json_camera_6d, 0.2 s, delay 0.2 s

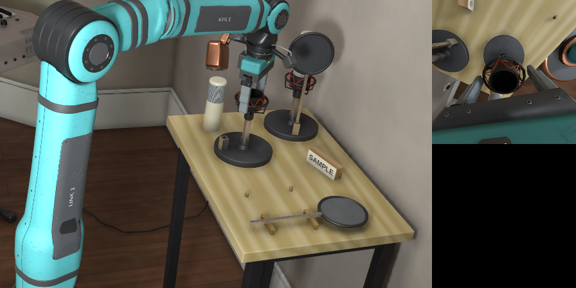R 87 -109 1752, -13 85 51, -41 42 -81, 95. Camera 944, 12 -85 -51
{"arm": {"position": [0.087, -0.109, 1.752], "rotation": [0.903, 0.312, -0.295, -0.410, 0.425, -0.807], "gripper": 0.095}}

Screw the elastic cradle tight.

{"arm": {"position": [0.088, -0.109, 1.752], "rotation": [0.908, -0.107, 0.404, 0.398, 0.515, -0.759], "gripper": 0.095}}
